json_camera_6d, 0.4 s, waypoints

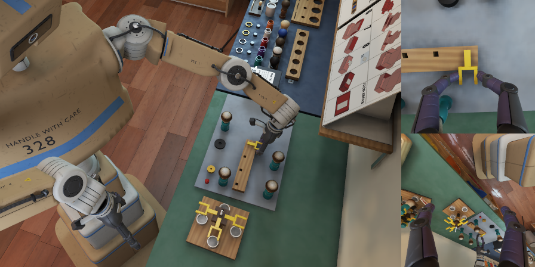R -196 227 893, 17 45 88, -46 -75 48, 126, tips 0 -74 146, 0 74 147. L 229 48 1307, -19 49 85, 31 -79 52, 30, tips 0 24 146, 0 -23 146. Base. Camera 1151, 2 -54 -84
{"right": {"position": [-0.196, 0.227, 0.893], "rotation": [-0.873, 0.481, -0.076, -0.456, -0.752, 0.476], "gripper": 0.126, "thumb": [0.000, -0.074, 0.146], "index": [0.000, 0.074, 0.147]}, "left": {"position": [0.229, 0.048, 1.307], "rotation": [-0.930, -0.367, 0.004, 0.315, -0.792, 0.523], "gripper": 0.030, "thumb": [0.000, 0.024, 0.146], "index": [0.000, -0.023, 0.146]}, "base": [0.000, 0.000, 0.000]}

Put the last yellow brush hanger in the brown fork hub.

{"right": {"position": [-0.196, 0.227, 0.893], "rotation": [-0.873, 0.481, -0.076, -0.456, -0.752, 0.476], "gripper": 0.126, "thumb": [0.000, -0.074, 0.146], "index": [0.000, 0.074, 0.147]}, "left": {"position": [0.230, 0.040, 1.295], "rotation": [-0.930, -0.367, 0.003, 0.315, -0.794, 0.520], "gripper": 0.015, "thumb": [0.000, 0.001, 0.137], "index": [0.000, 0.008, 0.133]}, "base": [0.000, 0.000, 0.000]}
